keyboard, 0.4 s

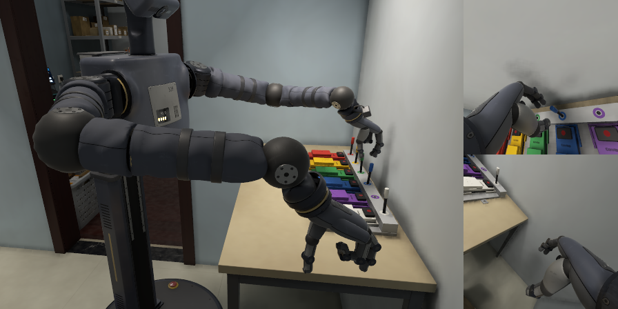R 173 364 456, 0 100 0, 99 0 13, 79, tips 15 0 125, 24 93 126, 6 94 126, -10 40 66, -21 39 60. L 458 376 1035, 3 100 -1, -97 3 -25, 30, tips 15 -24 124, 24 -69 126, 6 -69 126, -10 -40 66, -22 -39 59. Base. Camera 1346, 0 34 94, 100 1 0

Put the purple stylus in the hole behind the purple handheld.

L> a79 r1 w69 e11 j1 x1
